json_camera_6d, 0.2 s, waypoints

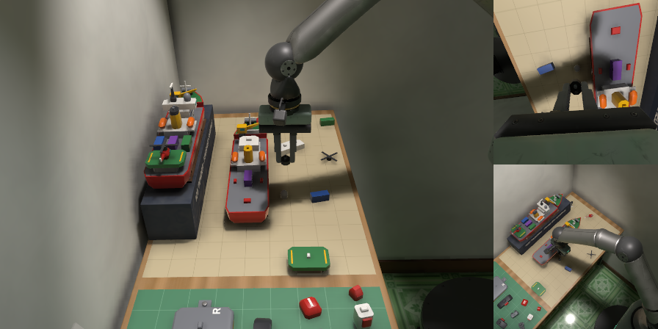R 88 -19 994, 6 83 55, -99 0 11, 20. Camera 649, -6 -83 -55
{"arm": {"position": [0.088, -0.019, 0.994], "rotation": [-0.090, 0.552, -0.829, -0.994, 0.002, 0.110], "gripper": 0.020}}

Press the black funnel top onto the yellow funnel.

{"arm": {"position": [0.050, -0.047, 1.004], "rotation": [-0.072, 0.557, -0.827, -0.996, 0.007, 0.092], "gripper": 0.015}}
